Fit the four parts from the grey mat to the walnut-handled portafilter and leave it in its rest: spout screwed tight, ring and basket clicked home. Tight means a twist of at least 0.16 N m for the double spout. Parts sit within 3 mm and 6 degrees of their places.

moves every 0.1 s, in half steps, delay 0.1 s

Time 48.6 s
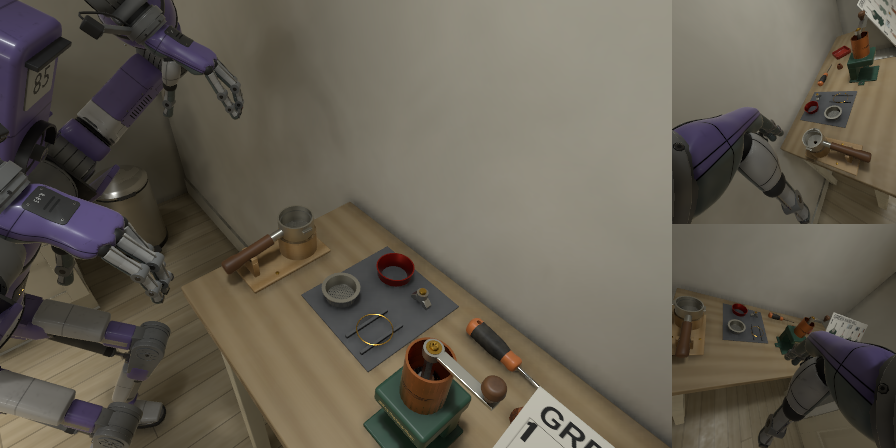C541 R435595334500600500600500498096t515488623i521606624m504606625r487607622e396590275 L442586422500600500400500502096t515512623i521394624m504394625r487393622e410582483

hold
B500499501
B501497503
B502493505
B503489508
B504485511
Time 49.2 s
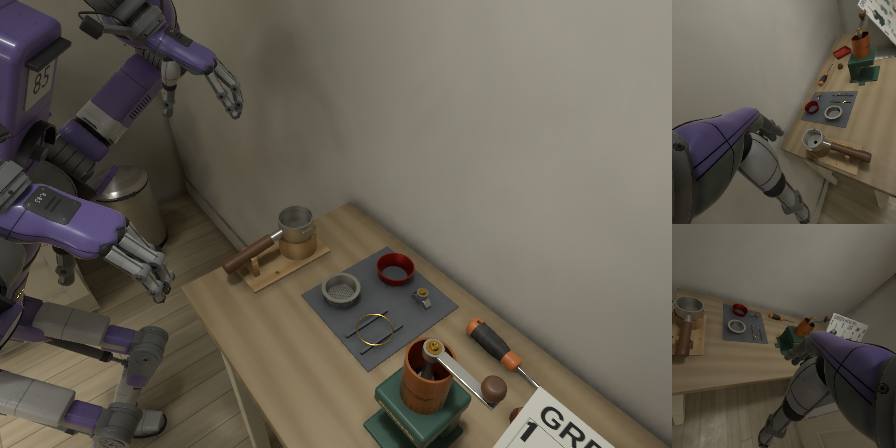C541 R436595334500600500600500499096t515488623i521606624m504606625r487607622e398590273 L442586421500600500400500501096t515512623i521394624m504394625r487393622e410582481

B505482514
B506479516
B506476518
B507473520
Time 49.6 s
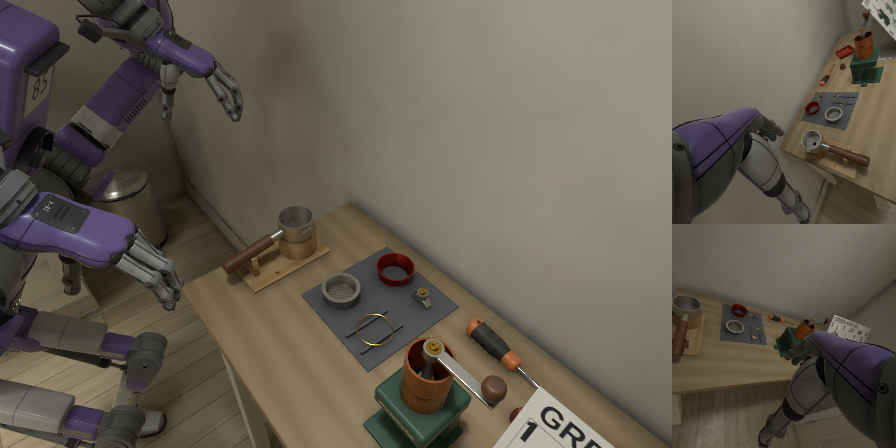C541 R440595330500600500600500503096t515488623i521606624m504606625r487607622e405590268 L443586418500600500400500497096t515512623i521394624m504394625r487393622e407582476

B508471522
B509468525
B509466526
B510464527
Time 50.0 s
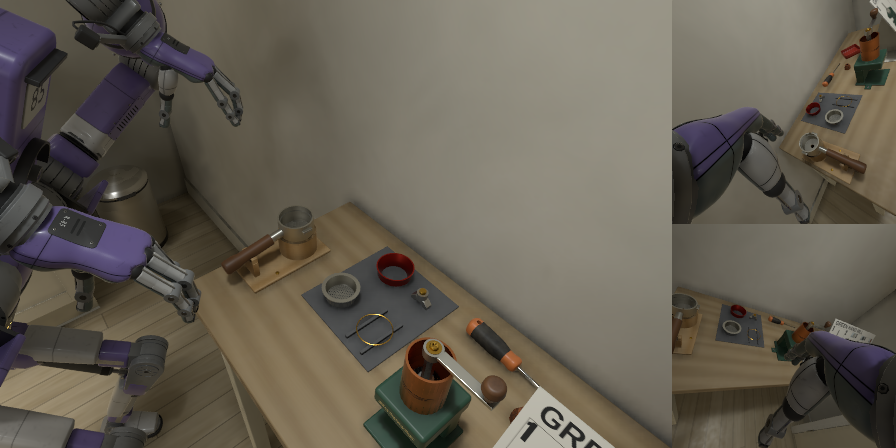C541 R447595325500600500599500510096t515488623i521606624m504606625r487607622e417590260 L444586413500600500401500490096t515512623i521394624m504394625r487393622e404582468

B511463528
B511461530
B511460531
B511460530
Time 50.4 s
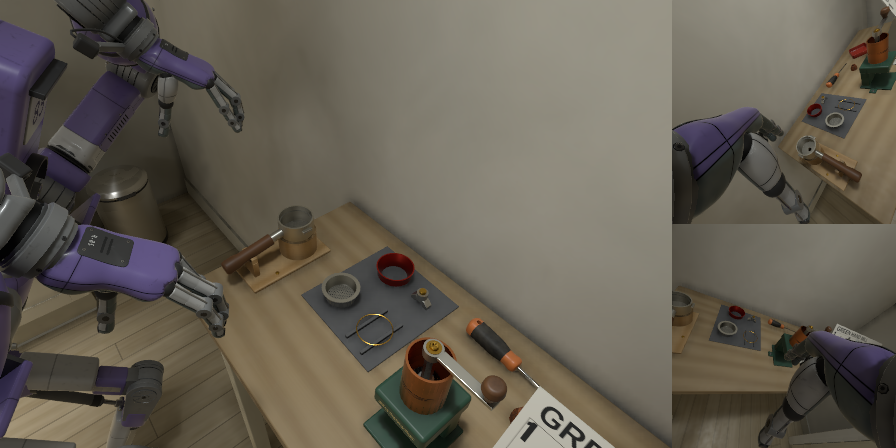C541 R455595320500600500599500517096t515488623i521606624m504606625r487607622e428590254 L446586407500600500402500483096t515512623i521394624m504394625r487393622e402582460

B512459531
B512459531
B511460531
B511461530
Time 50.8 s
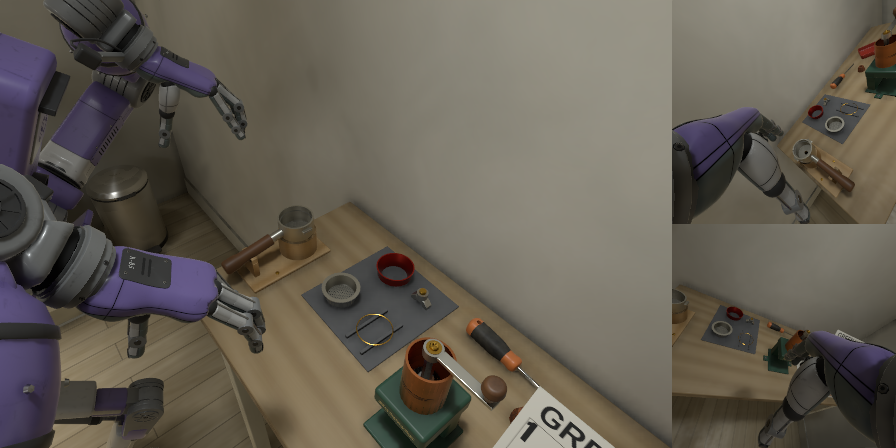C541 R467595313500600500596500527096t515488623i521606624m504606625r487607622e448590244 L449586399500600500404500473096t515512623i521394624m504394625r487393622e400582447

B511461530
B511462528
B510464527
B509467525
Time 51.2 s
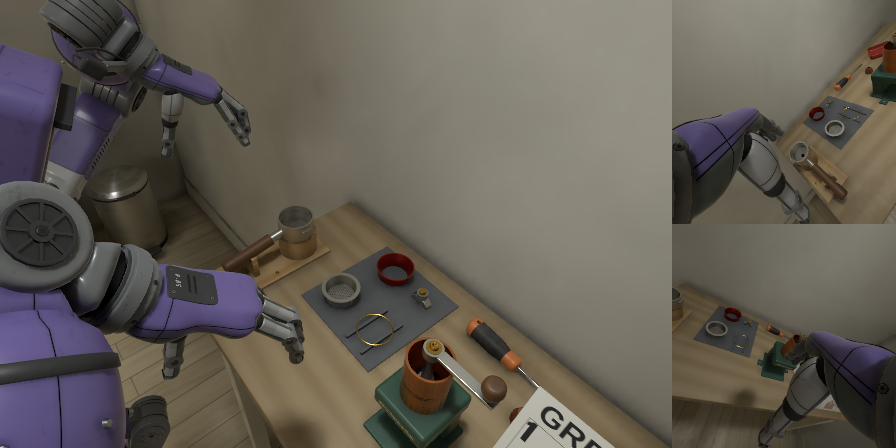C541 R477595308500600500594500535096t515488623i521606624m504606625r487607622e464590238 L452586393500600500406500465096t515512623i521394624m504394625r487393622e399582436

B509469524
B508472522
B507474520
B506477518
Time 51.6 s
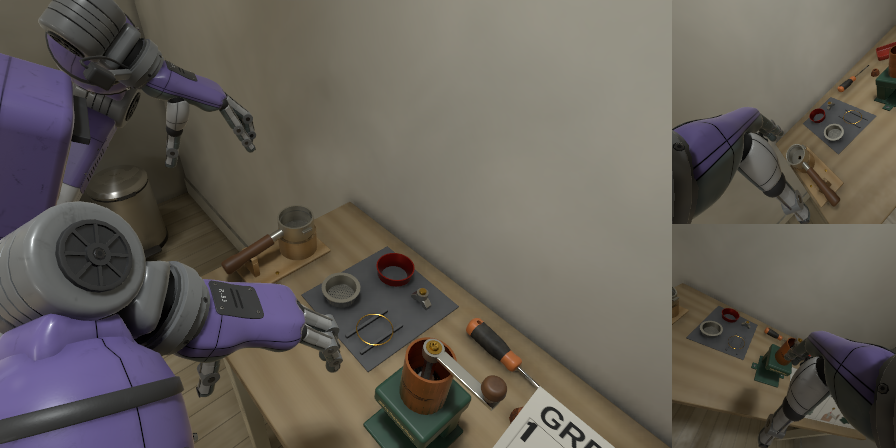C541 R485595306500600500591500541096t515488623i521606624m504606625r487607622e476590235 L454586388500600500409500459096t515512623i521394624m504394625r487393622e399582428

B505480515
B504483513
B504486510
B503490507
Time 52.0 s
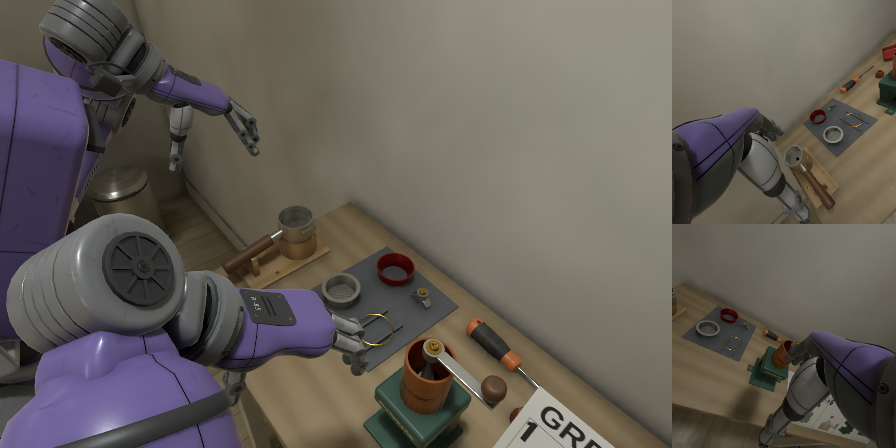C541 R491595304500600500589500545096t515488623i521606624m504606625r487607622e484590233 L456586385500600500411500455096t515512623i521394624m504394625r487393622e399582423

B502494505
hold
hold
hold
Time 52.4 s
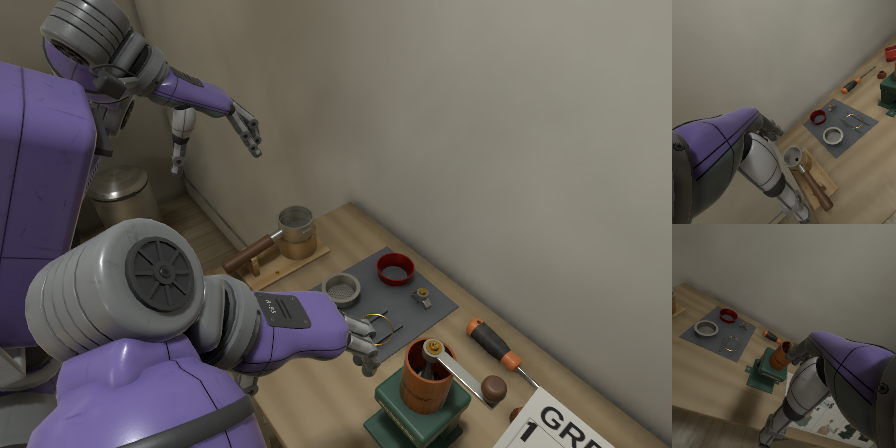C541 R492595304500600500589500546096t515488623i521606624m504606625r487607622e486590233 L457586384500600500411500454096t515512623i521394624m504394625r487393622e399582423

hold
hold
R500496500 L500496500
R498486500e509496512 L498486500e498486498
R498472498e513488517 L496472498e496472496
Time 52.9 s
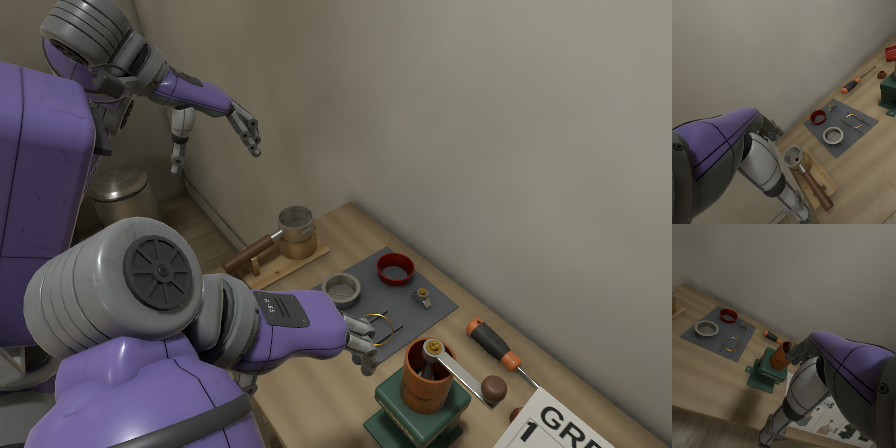C541 R492594304500600500589500546096t515488623i521606624m504606625r487607622e486590234 L457585385500600500411500454096t515512623i521394624m504394625r487393622e399581422

R498458498e509474514 L496458498e494460496
R498450498e500462508 L498450498e498456494
R498444500500500498500e496454508 L500442500500500498500e500452490
R500452500e496458504 L502452500e500458494
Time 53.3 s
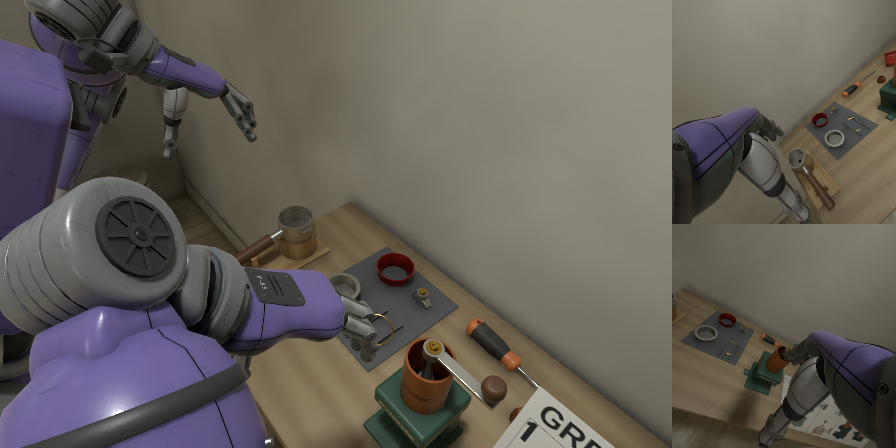C541 R491585304500600500589500546096t515488623i521606624m504606625r487607622e487582236 L456576384500600500411500454096t515512623i521394624m504394625r487393622e398572421

R500458500500500500500e496460502 L500458500e498460496
R502454502e494456500 L500454500e498456494
R500458500e494458500 L500458500e496458494
R500460500e496462500 L500460502e498462496
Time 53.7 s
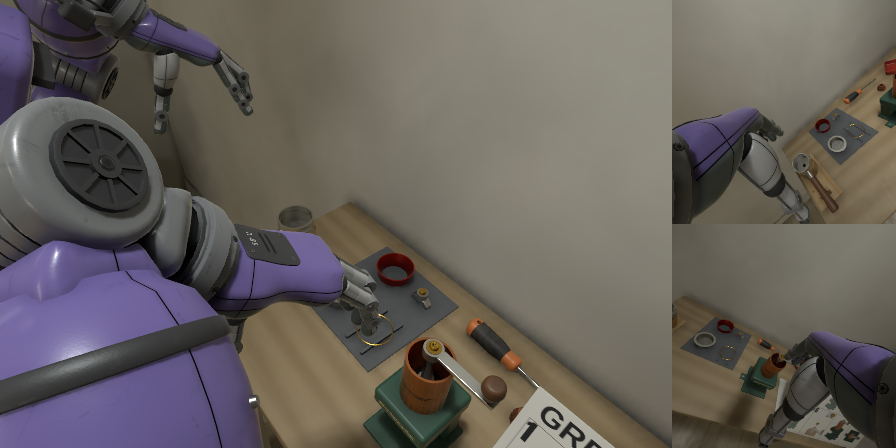C541 R492575304500600500589500546096t515488623i521606624m504606625r487607622e486574237 L456566384501600500411501454096t515512623i521394624m504394625r487393622e398563420

R500458500e496460500 L502458502e498460496
R502456502e494456500 L502456500e498458494
R502462500e496462500 L500462500e498462496
R502460500e496462500 L500460500e498460496
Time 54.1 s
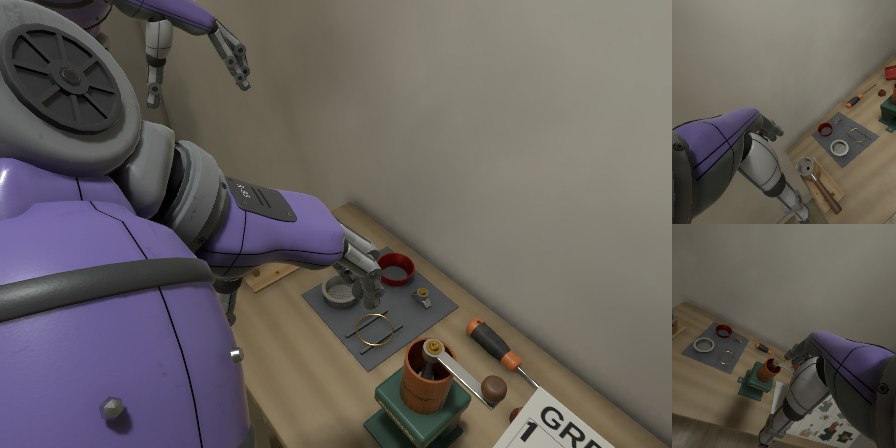C541 R492566304500600500589500546096t515488623i521606624m504606625r487607622e485565237 L456557384501600500411501454096t515512623i521394624m504394625r487393622e397555419

R500460500e496460500 L502460500e498460496
R500466502e496462498 L502468502500500502500e498464498
R502480502e498474496 L502480502e498474500
hold
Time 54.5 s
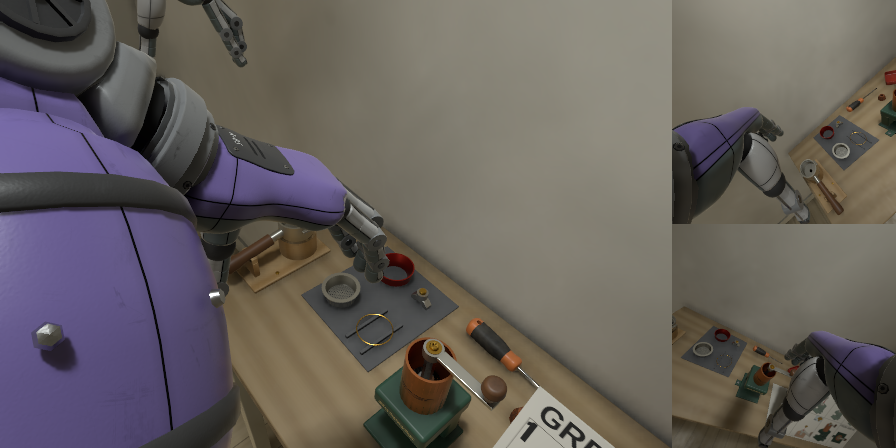C541 R492559304500600500589500546096t515488623i521606624m504606625r487607622e484559237 L456550384500600500411500454096t515512623i521394624m504394625r487393622e397549418

L502500500
hold
hold
hold
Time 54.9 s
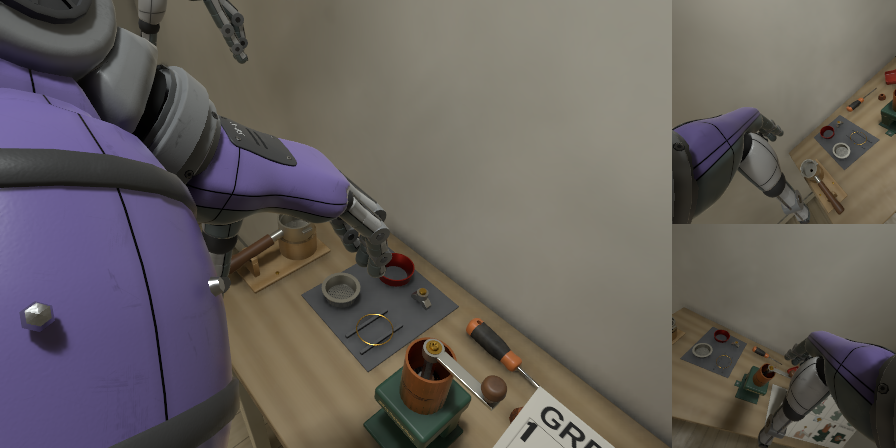C541 R492559304500600500589499546096t515488623i521606624m504606625r487607622e484558236 L457550385500600500411500454096t515512623i521394624m504394625r487393622e397548419

hold
Rr500497501
Ri501500500m501500500r500476499
Ri502500500m502500500r501442481
Rr502440455
Ri502500500r503461449
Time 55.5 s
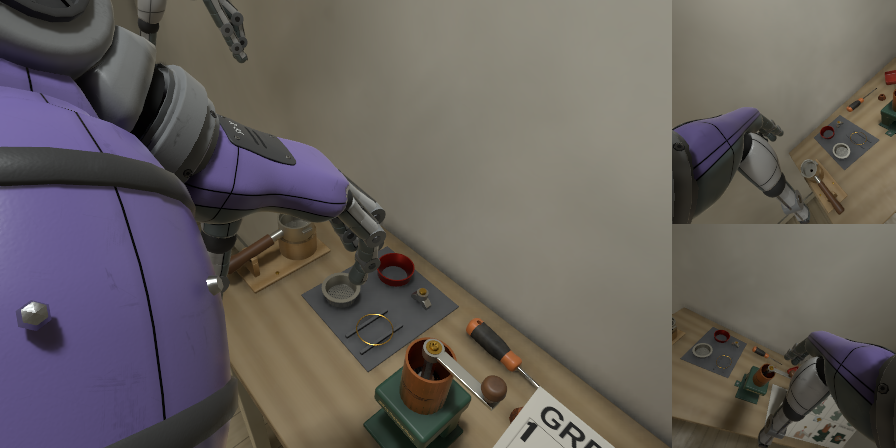C541 R492559304500600500589499546096t515488623i522605624m505606625r487563614e484558236 L457550384500600500411500454096t515512623i521394624m504394625r487393622e397548419

hold
Rr501499488
Rr500500495
R504496500502498504500t500504501i500493501m500496500r500501496 L502506502t500497501i500503501m500504500r500504500
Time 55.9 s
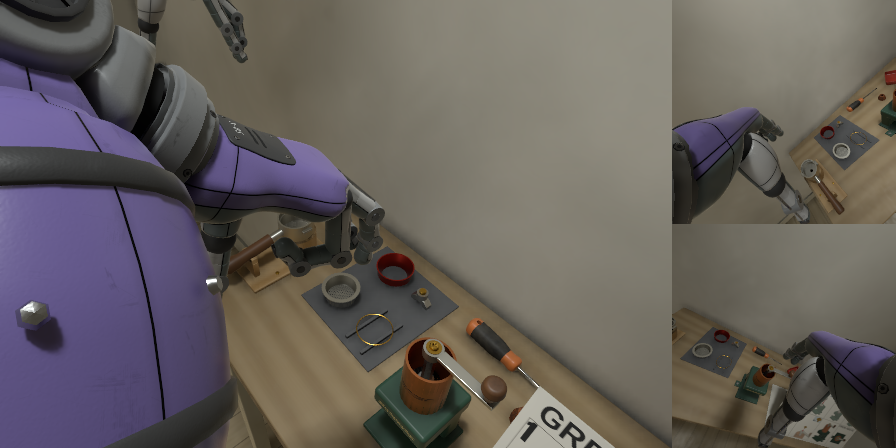C541 R492559304500600500589499546096t515488623i524605624m506606625r490539570e484558236 L457550384500600500411500454096t515512623i521394624m504394625r487393622e397548419

R514488499511494514500t500509501i500488501m500491500e493502484 L508528510500504500500t500496501i500505501m500505500r500505500e480510511
R524478499521486523500t500511501i500486501m500488500e489508475 L517556519500510500500t500495501m500505500r500505500e473526523
R534466498534480532500t500513500i500488500m500488500e495518476 L523580529500514500500t500496501i500503500m500504500r500503500e473550531
R542460498542476538500t500512500i500489500m500488500e501526486 L528598533500516500500t500492502i500504501m500502500r500502500e478566535
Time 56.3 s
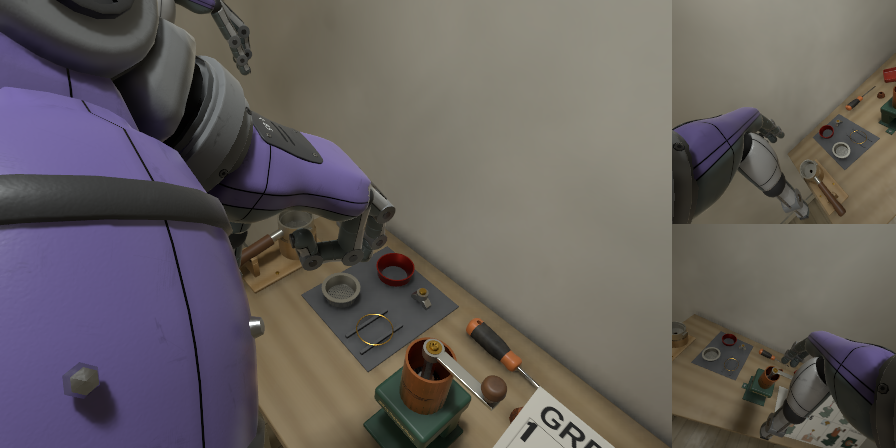C541 R495555304489599510585505552081t515498624i524592626m506596625r490540566e483560233 L459557387500600500409500458093t515507624i521399625m504399625r488398622e393553423

R548460500546476544500t500513500i500489500m500488500e506530494 L532608537500518500500t500499500i500501500r500501500e476570533
R548468500548480544500t500514500i500489500m500488500 L532608537500520500500
R548484500550488544500t500512500i500488500m500488500 L530608537498520500500
R546504498550496544500t500510500i500488500m500488500 L530606535498518500500
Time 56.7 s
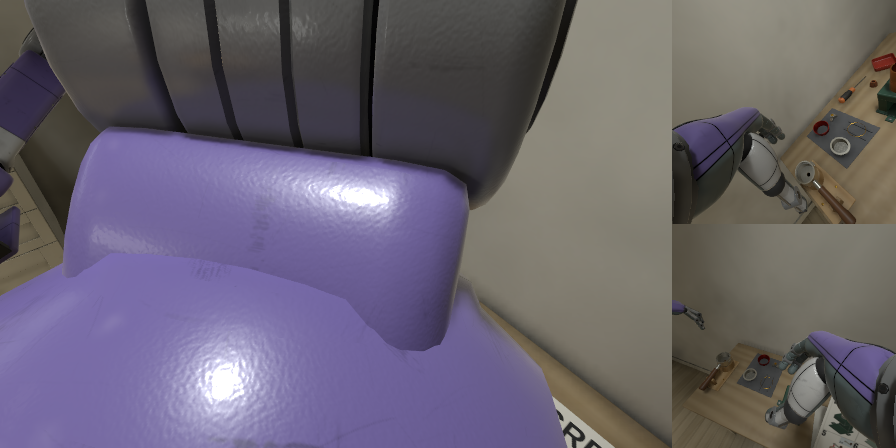C541 R503547305457583536573509567051t515514624i524578626m506581625r490540566e485566232 L465579394500600500404500470089t515505625i521401625m504400625r488400622e388568428

R546524498550506544500t500509500i500494500m500488500 L532608535500518500500
R542542498548516542500t500509500i500494500m500495500 L532606535500518498500
R540558498546526542500t500503500m500495500 L530606537500518498500
R534566498542530542500t500503500m500497500 L528604535500518498500
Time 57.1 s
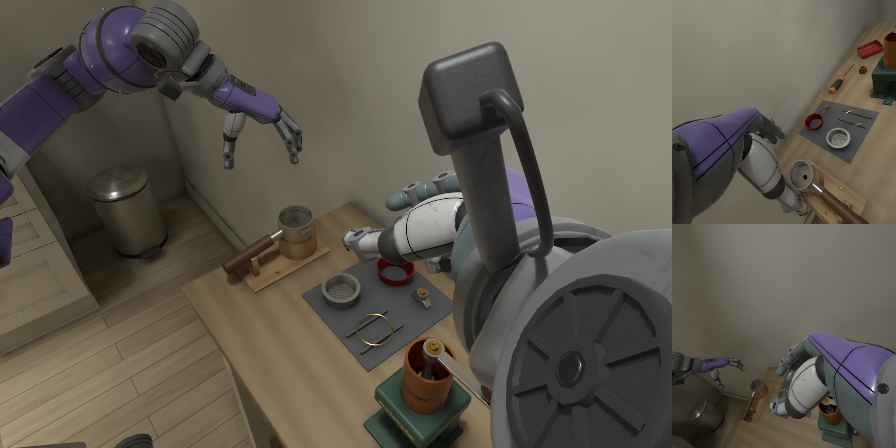C541 R512552306439549563575508566029t515525624i524568626m506569625r490540566e481581222 L472602402500600500401500483090t515506624i521401625m504400625r488400622e384580431

R532576498542534542500t500505499i499496499m500496499 L530608535500518500500
R530574501540532538500t499500500i500499500m500499500 L530600533500516500500
R526562501534528532500t500504499i500498499m500498499 L523584529500514500500
R520544501523522525500t500499500i500502500m501500500 L517560521500510498500
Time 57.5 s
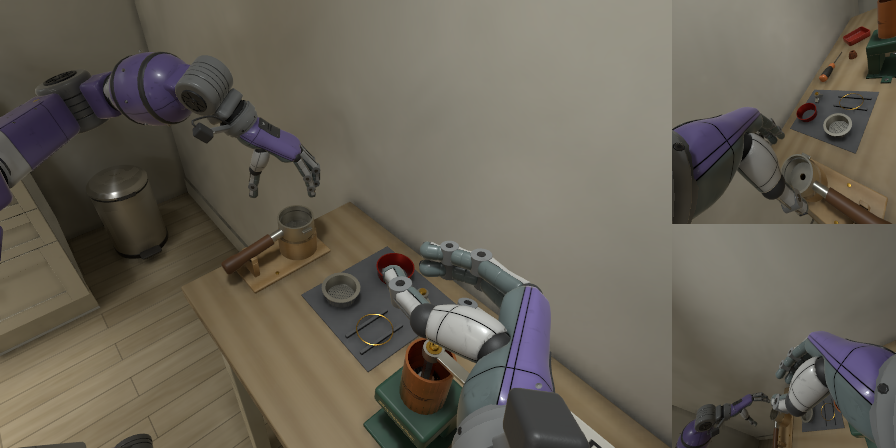C541 R518565307447510584585514551023t515527624i524565625m506566625r490540566e469587209 L478623409499600500400499496090t515506624i521401625m504400625r488400622e383589431

R510522500511512514500t500501500i500501500 L508528510
Rt500499501 L502508502
L500500500
hold
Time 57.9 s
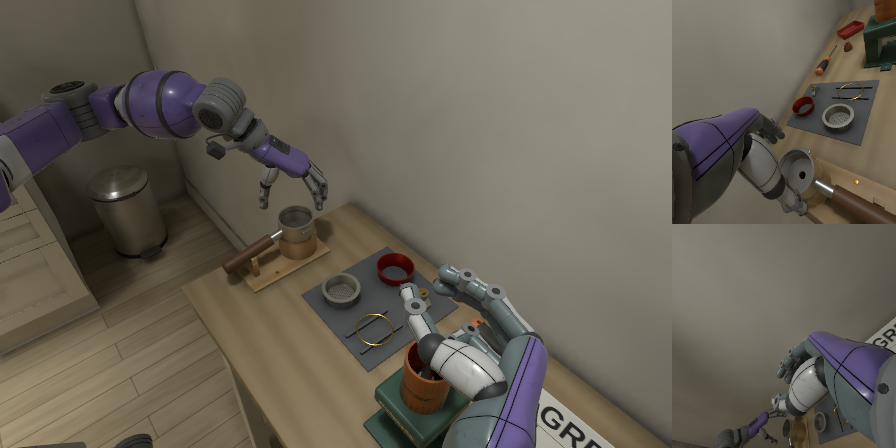C541 R521569307453500589587518546023t515528625i524566625m507566625r490540566e467587207 L479628410500600500400500499090t515506624i521401625m504400625r488400622e383590431

L500504500
L500514500500502500500
L500528500e498502500
L500540500
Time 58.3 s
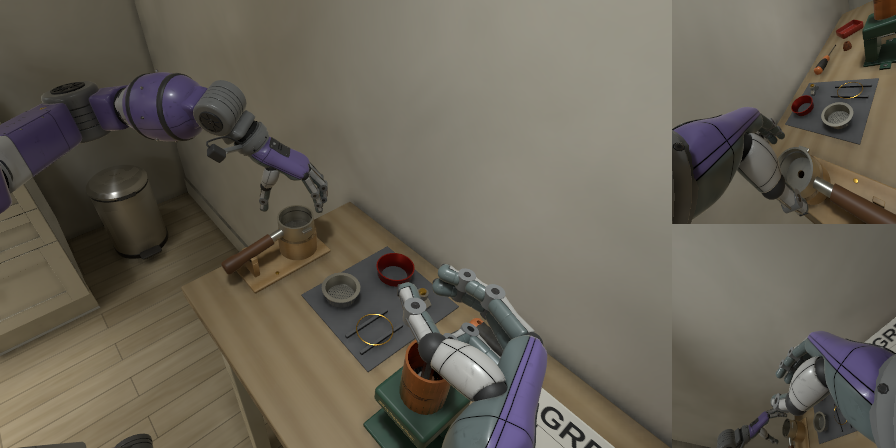C541 R521569307453500588587518546023t515527625i524566625m507566625r490540566e467587207 L479631410500600500400500500090t515506624i521401625m504400625r488400622e383591431

L500546500
L498546500
L500536500
L500524500502500500500
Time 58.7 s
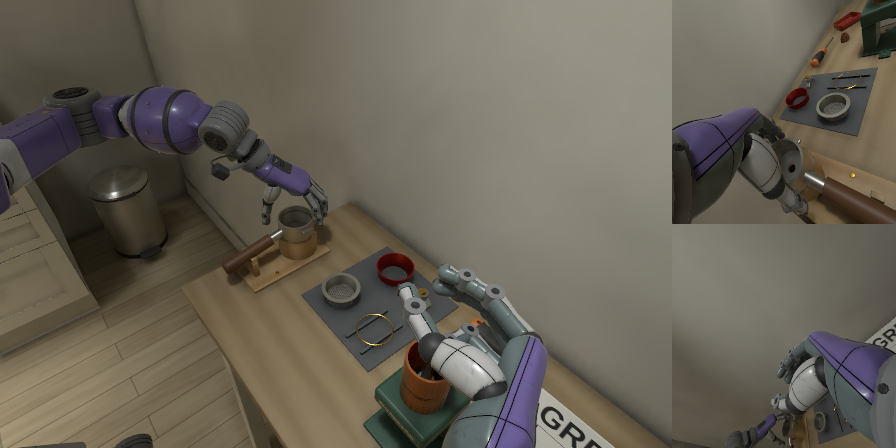C541 R521569307453500588587518546023t515527625i524566625m507566625r490540566e467587207 L479639410500600500400500500090t515506624i521401625m504400625r488400622e383593431

L500516500
L500508500
hold
hold
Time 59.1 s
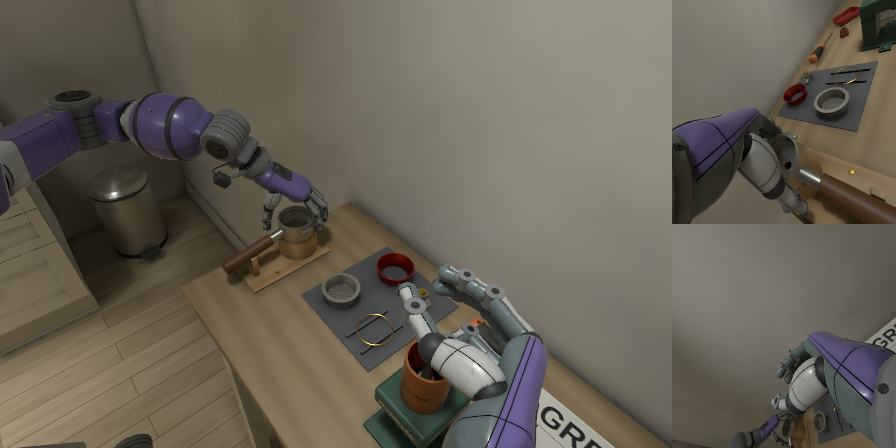C541 R521569307453500588587518546023t515527625i524566625m507566625r490540566e467587207 L479642411500600500400500500090t515506624i521401625m504400625r488400622e383594430

Lt500496500i500504500m500504500r500504500
Lt500495500i500505500m500505500r500505500
Lt500495500i500505500m500505500r500505500
Lt500495500i500505500m500505500r500505500
Lt500495500i500505500m500505500r500505500
Lt500495500i500505500m500505500r500505500
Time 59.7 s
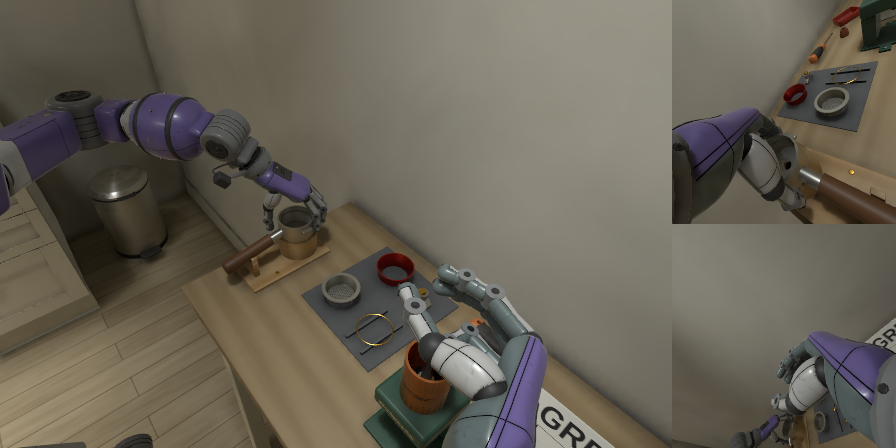C541 R521569307453500588587518546023t515527625i524566625m507566625r490540566e467587207 L479642410500600500400500500076t515498624i521408625m504407625r488407622e383594430

Lt500495500i500499500m500499500r500505500
Lt500495500i500498500m500498500r500505500
Lt500496500r500505500
Lt500496500r500505500
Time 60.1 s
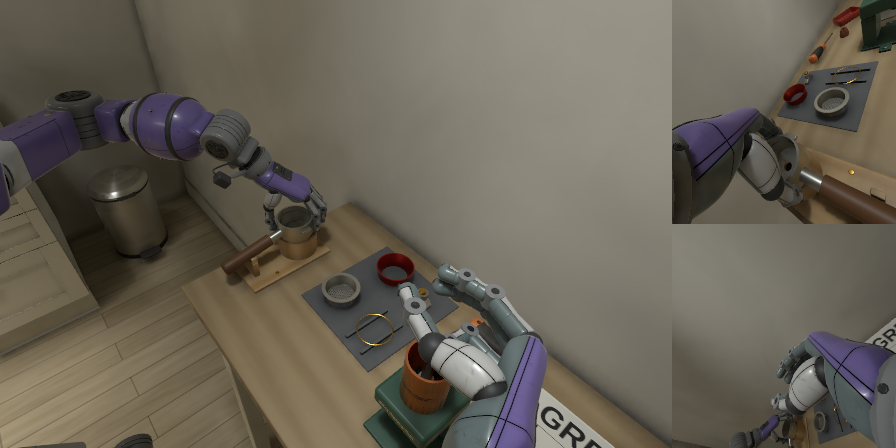C541 R521569307453500588587518546023t515527625i524566625m507566625r490540566e467587207 L479642411500600500400500500071t515493624i521407625m504407625r488414622e383594430

Lt500498500i500502500m500501500r500499500
Lt501479498i500513501m500507500r500499500
Lt502460492i499523499m500513499
Lt504451485i499529497m500515498r500504500
Lt504453486r500506500
Lt504451484i499532496m501518498r500508500
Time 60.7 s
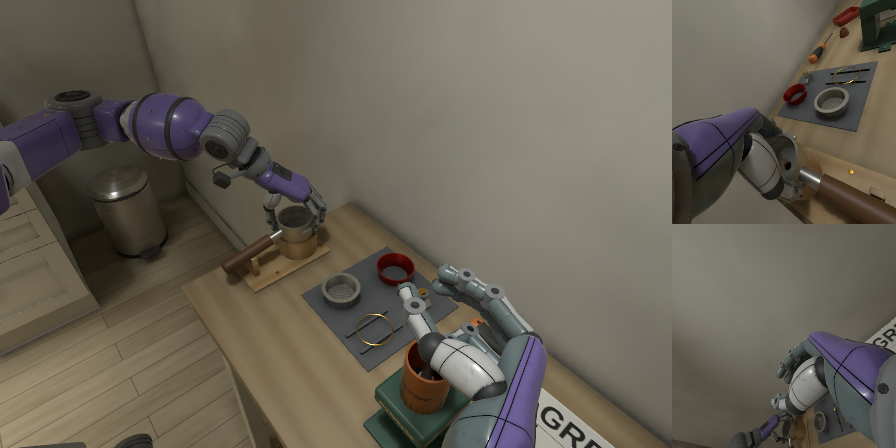C541 R521569307453500588587518546023t515527625i524566625m507566625r490540566e467587207 L479642410500600500400500500064t516488625i521410626m503408625r487414622e382594430

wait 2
Lr501507499
L500494500
L500474498
L512454493500498500500
L539450478500490498500
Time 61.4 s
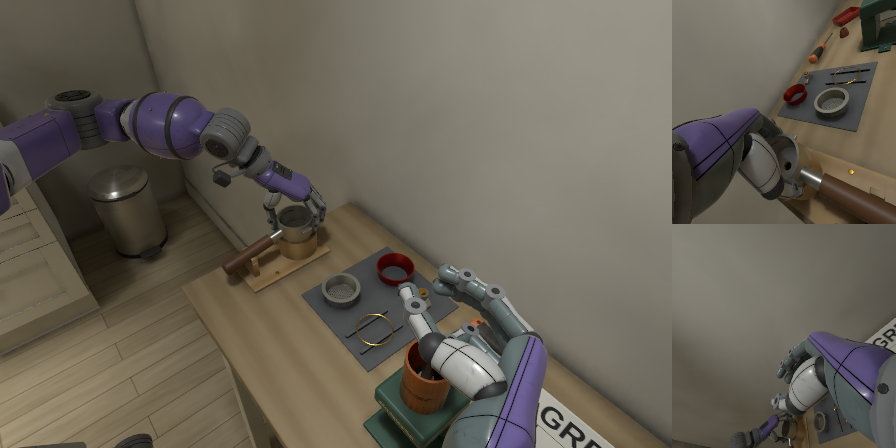C541 R521569307453500588587518546023t515527625i524566625m507566625r490540566e467587207 L479641410499600500400499500064t517489625i522411626m503409625r487415621e383594431

L566462459500482500500
L582480448500478500500e597494475
L588490446500476500500e603494467
L588496448500474500500t502451483r501507500e600496459
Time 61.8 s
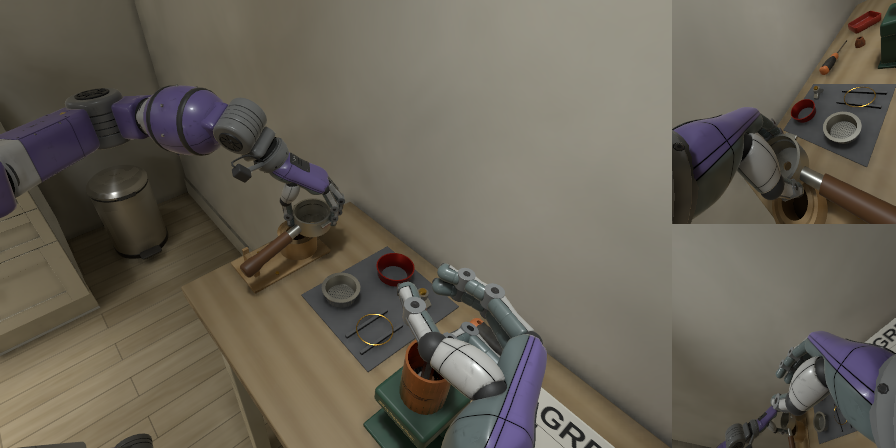C541 R521569307453500588587518546023t515527625i524566625m507566625r490540566e467587207 L493634402500600500401500487064t517489625i522411626m503409625r487415621e401592426

L586496446500474500500e602498449
L588496446500476498500e595498443
L588496446500476498500e591496436
L588496446500476500500e594490423
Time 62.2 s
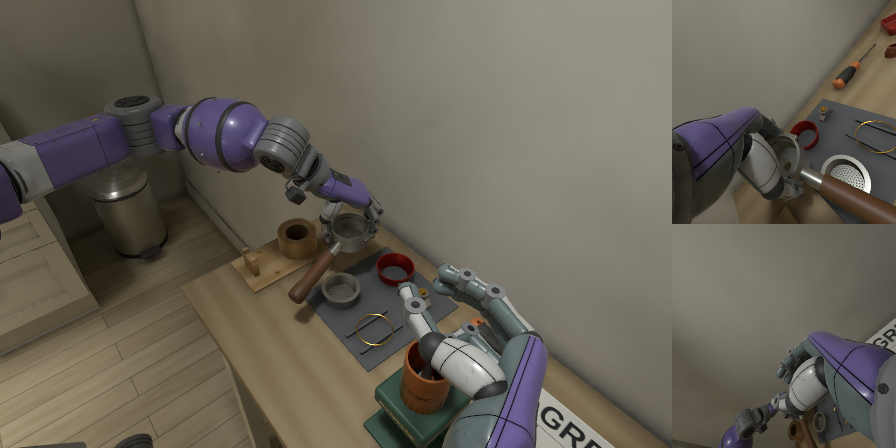C541 R521569307453500588587518546023t515527625i524566625m507566625r490540566e467587207 L511633392500600500405500470064t517489625i522411626m503409625r487415621e422592414

L582494450502478500500
L568496457502482498500
L549496470500486498500
R498500500 L523498487t501451483
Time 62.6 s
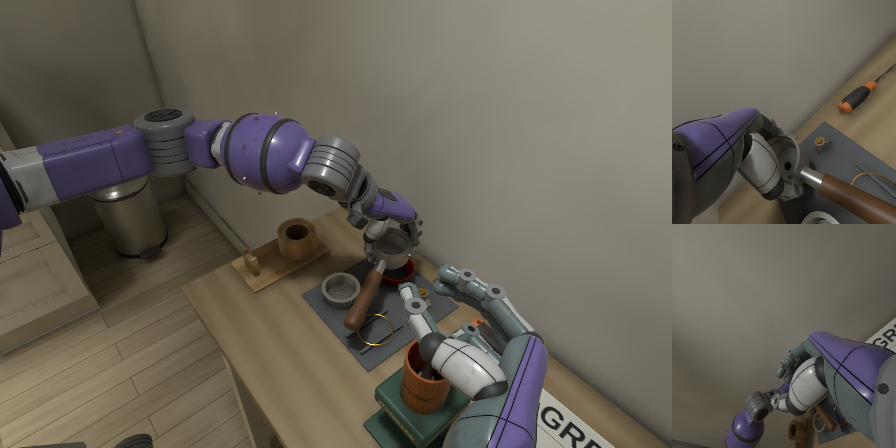C541 R521569307453500588587518546023t515527625i524566625m507566625r490540566e467587207 L527633382500600500410500456064t517489625i522411626m503409625r487415621e436590400

hold
L500498500
hold
L502498498
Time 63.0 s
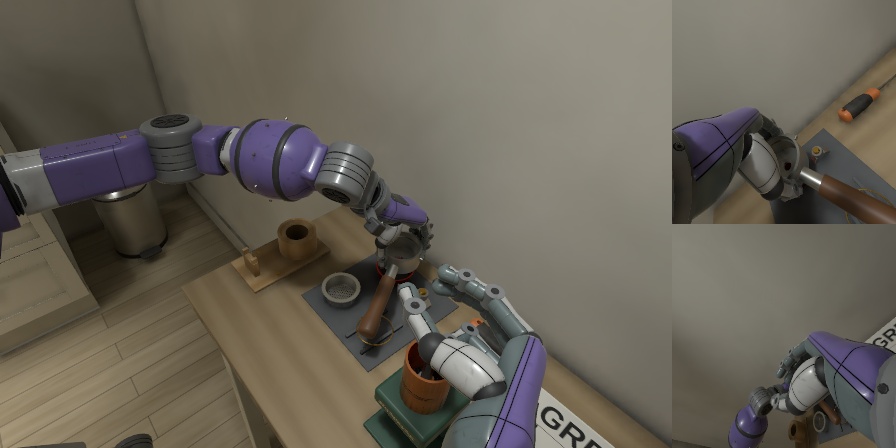C541 R520569307453500588587518546023t515527625i524566625m507566625r490540566e467587207 L529633381500600500411500454064t516489625i522411626m503409625r487415622e437590399

L510504494498500500500
L521512487496500500500
L533520478
L537524476496502498500
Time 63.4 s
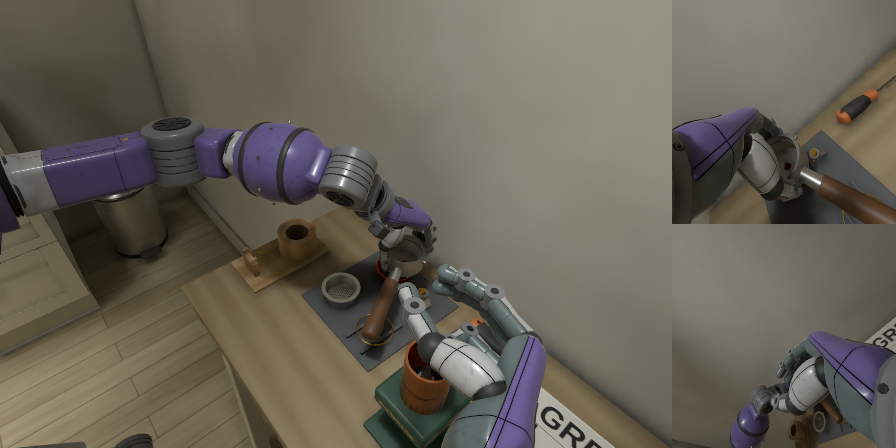C541 R520569307453500588587518546023t515527625i524566625m507566625r490540566e467587207 L532635379500600499411499454064t516489625i522411626m503409625r487415622e440592394

L537526476494502498500
L529524483
L519522487
L510520494498500500500
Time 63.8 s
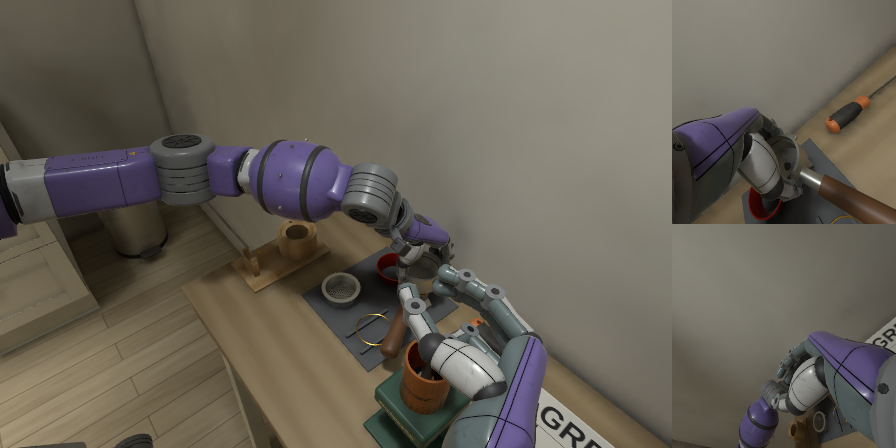C541 R521569307453500588587518546023t515527625i524566625m507566625r490540566e467587207 L539641375500600496411498455064t515489625i522411626m503409625r487415622e444594386

L504516498
L502512500
L500508500
L498504500
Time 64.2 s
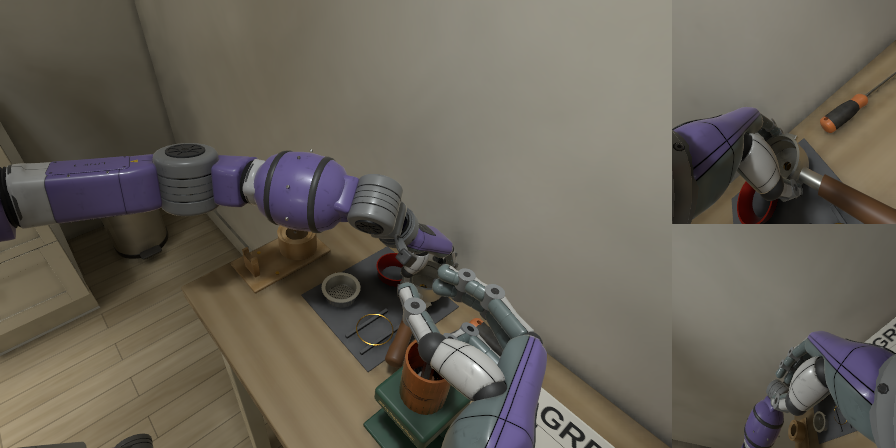C541 R521569307453500588587518546023t515527625i524566625m507566625r490540566e467587207 L540645374500600495411498455064t515489625i522411626m503409625r487415622e444596384

hold
hold
L500498500
L500500500
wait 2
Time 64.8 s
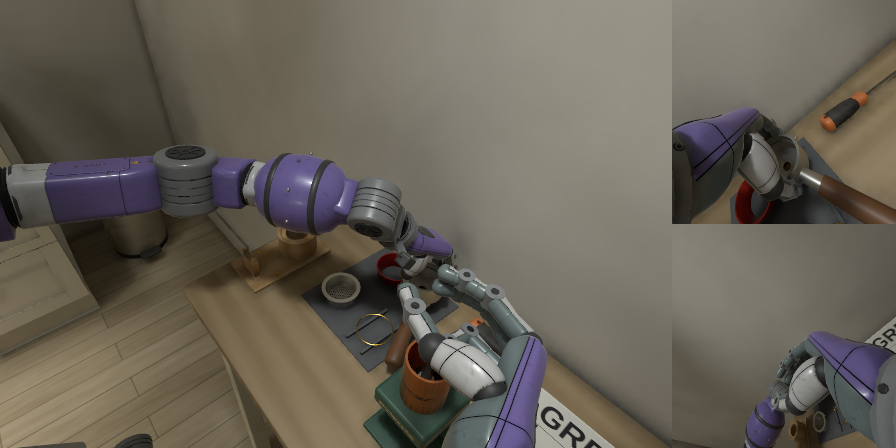C541 R520569307453500588587518546023t515527625i524566625m507566625r490540566e467587207 L540646374500600495411498455064t515489625i522411626m503409625r487415622e444596385

L500500500500514500500
L498500500500532498500i497530495m502518497
L498500500500550498500
L496500500500562500500e489502523
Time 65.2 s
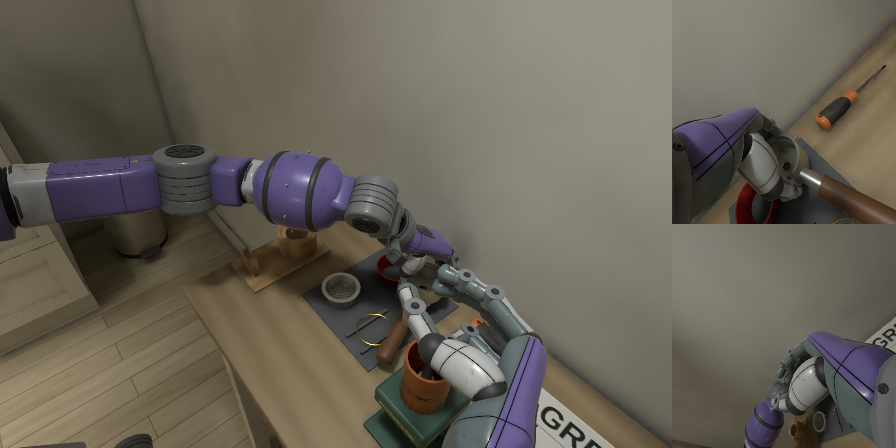C541 R521569307453500588587518546023t515527625i524566625m507566625r490540566e467587207 L539646374500600496404499474064t515489625i521411626m504409625r487415622e442597388

L496500500498570502500
L496500502498570500500
L496500502498558500500
L498500502500544500500
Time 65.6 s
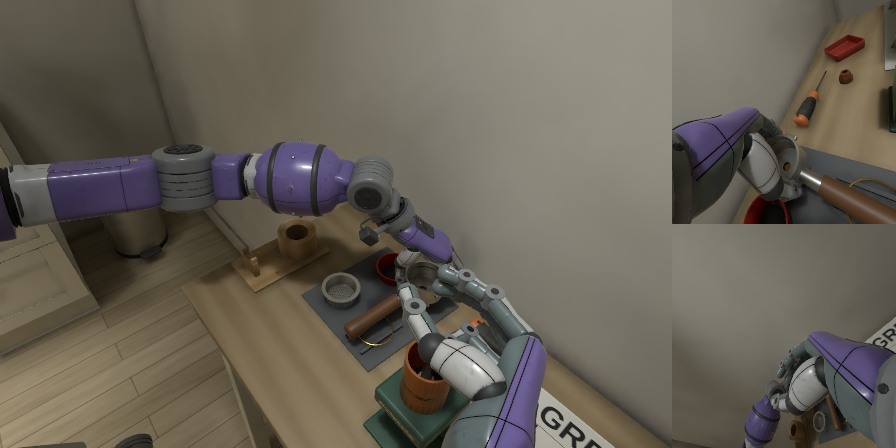C541 R520569307453500588587518546023t515527625i524566625m507566625r490540566e467587207 L539646374499600495401500516064t515489625i521412625m504410625r487415622e442598389

L498500502500524500500
hold
hold
L500500500500500502500
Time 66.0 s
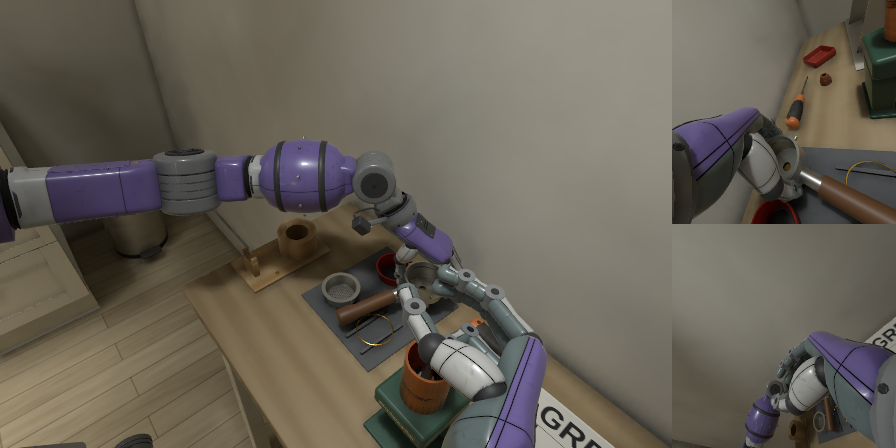C541 R520569307453500588587518546023t515527625i524566625m507566625r490540566e467587207 L539646374498600496405500530064t515490625i521412625m504410625r487415622e443597386

hold
hold
R493500514496500508500 L500470500
R485500529491500520500 L498438502
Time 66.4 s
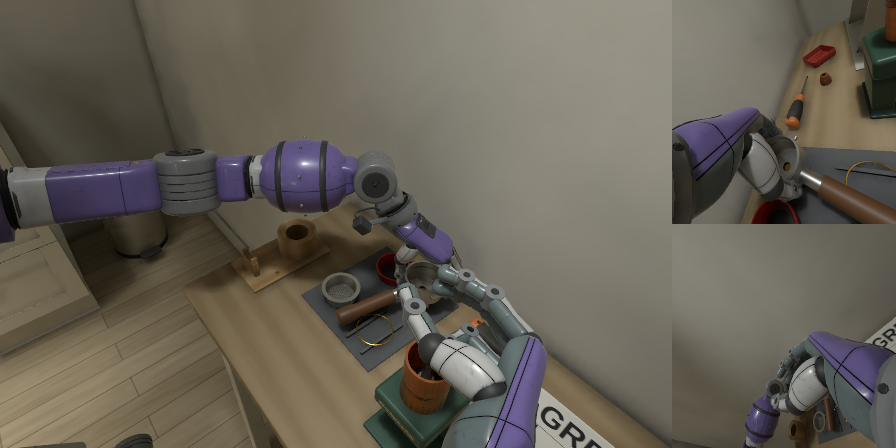C541 R520569308453500588587520546023t515527625i524566625m507566625r490540566e467587207 L538645374497600496405499530064t515490625i521412625m504410625r487415622e444596385

R476500543483500531500 L488398501488494501500
R472500551480500537500 L470382503474484505500e476460551
R467500562478500543500 L448376506452470508500e456472580
R467500564476502545500 L428386507435460513500e434496595
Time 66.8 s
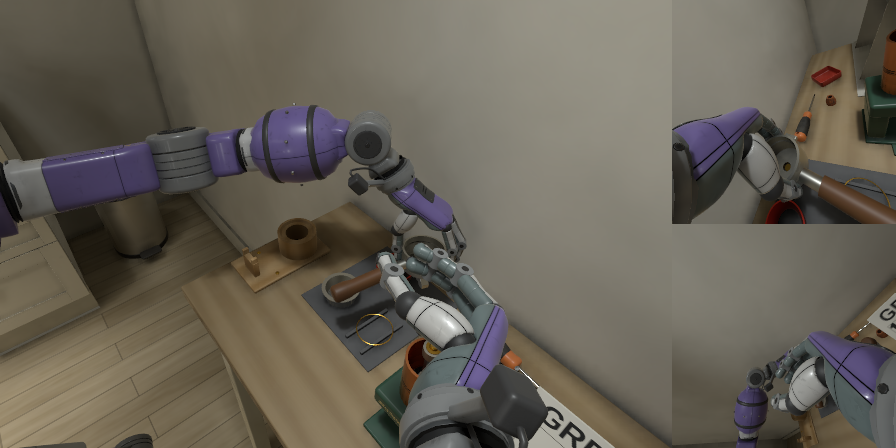C541 R515569318453499588578547542023t515527625i524566625m507566625r490540566e473587212 L533622374497598479402501520064t515490625i521412625m504410625r487415622e439590396

R467500562476502543500 L416398508425456516500e418518596
R469500560478500541500 L414400508421454514500e412526588
R469502560478500543500 L412400506419452514500e402528583
R469502560478500545500 L410404504419454516500
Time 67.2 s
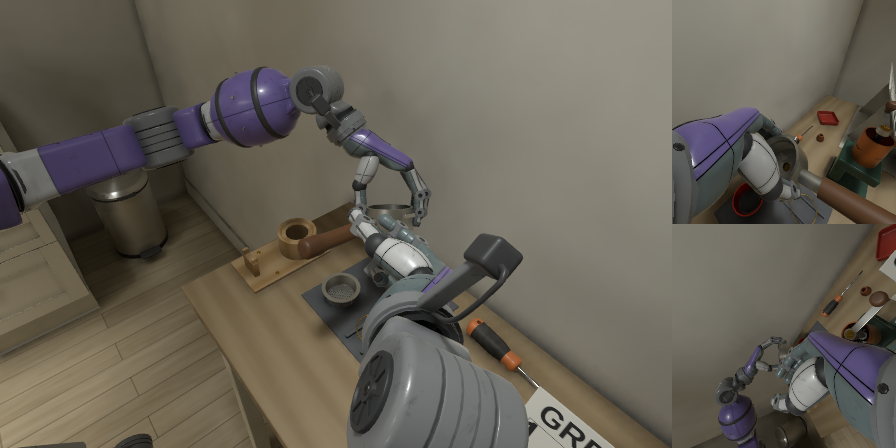C541 R508569331454500589559574531023t515527625i524566625m507566625r490540566e481585222 L516601374505573432401495488064t513490624i521412625m504410625r487415622e421594415

R469500560476500545500 L410404502419454516500
R469500560476500543500 L410404500419452516500
R469500560478500541500e531476561 L410406498419452514500
R469500560480500541500e527476561 L410408496421454514500t508450483m502517498r502508500
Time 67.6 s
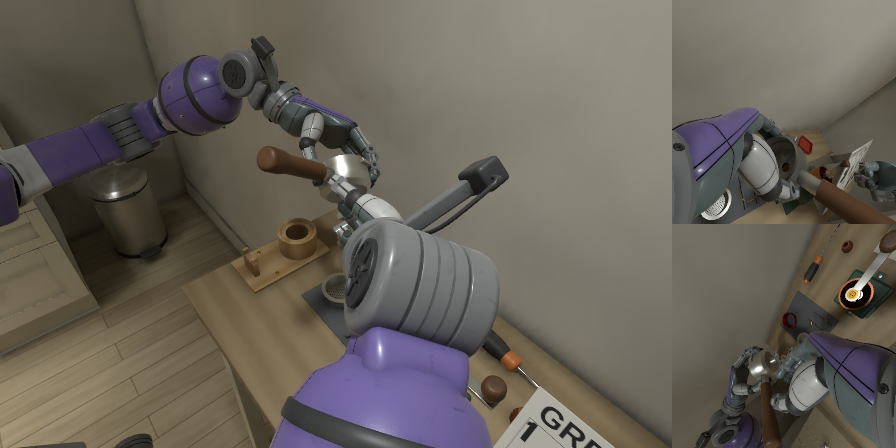C541 R502570343454500589533593517023t515527625i524566625m507566625r490540566e489581235 L499580373529527408411472464064t511490624i521412625m504409625r487414622e399598426

R472500549482500535500 L424424496434464511500
R480500537485500527500 L442440495450474508500e435484517
R491500518493500514500 L470466495470486505500e462486510
R498498506498500506500
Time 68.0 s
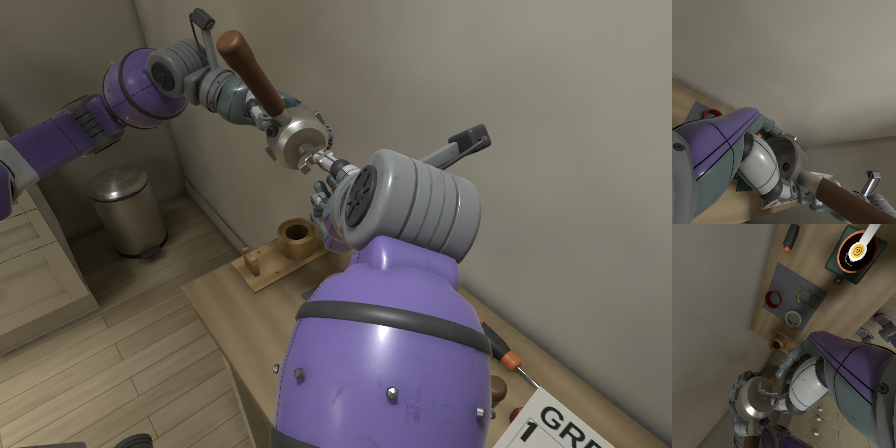C541 R498570352454500589514599507023t515527625i524566625m507566625r490540566e492578244 L487567372547497412421453460064t513489624i521412625m504409625r487414622e385596430

Lt508450483i498529496
hold
R498500500500500498500
R496500504506500490500
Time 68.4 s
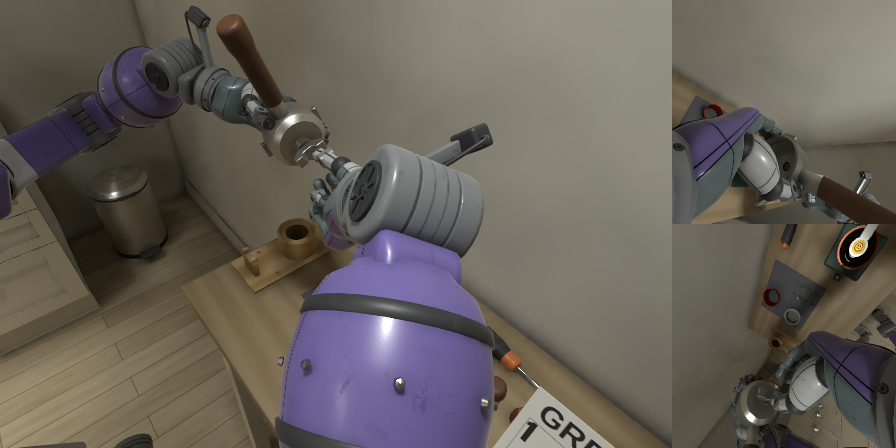C541 R498570352454500589513599507023t515527625i524566625m507566625r490540566e492578244 L487567372547496412421452461064t514489624i521412625m504409625r487415622e385595430

R496500508511500479500
R495498512515502469500
R493498516518502463500
R487500523518500467500
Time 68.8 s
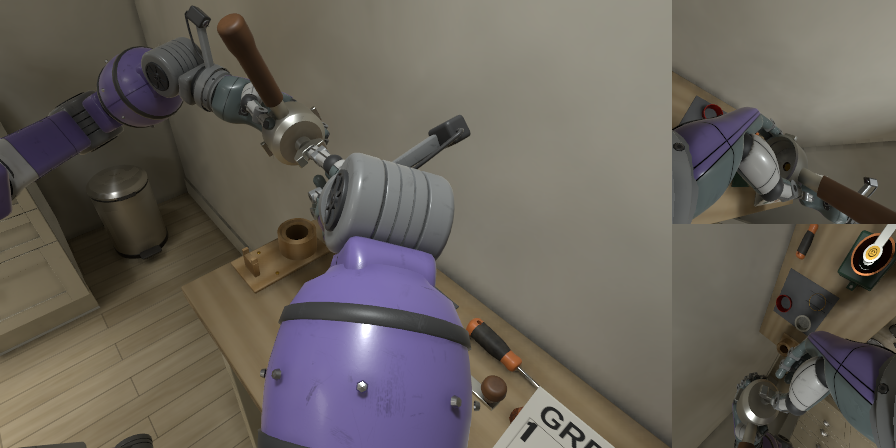C541 R497569354454500589533593517023t515527625i524566625m507566625r490540566e491579242 L487567372546496412421452461064t515489624i521412625m504409625r487415622e385595430

R485500527515500473500
R485500527507500484500
R489500523
R493500514
